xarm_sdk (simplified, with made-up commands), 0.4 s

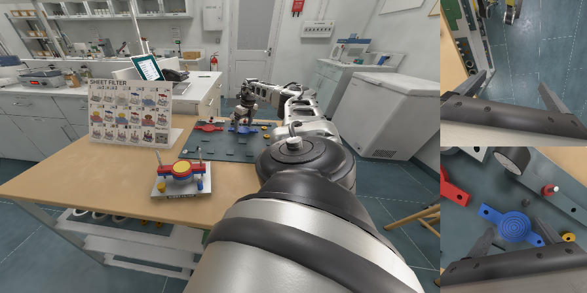R 297 -739 840, 9 -4 -99, -41 -91 0, 86. L 406 224 1171, 0 0 -100, 0 100 0, 110. Base. Head -62 36. Camera 81 -77 1212, 38 -71 -59, -88 -47 0
right.set_servo_cartesian([296.9, -739.2, 840.4, -179.9, -5.8, -24.4])
right.set_gripper_position(665)
left.set_servo_cartesian([406.5, 223.8, 1171.3, -179.9, -0.1, -179.9])
left.set_gripper_position(850)
base.move(0.0, 0.0, 0.0)
head.move(-62.0, 36.1)

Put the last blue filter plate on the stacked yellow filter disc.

right.set_servo_cartesian([296.9, -739.5, 830.6, -179.9, -5.8, -24.4])
left.set_servo_cartesian([406.2, 223.9, 1171.4, -179.9, -0.1, -179.9])
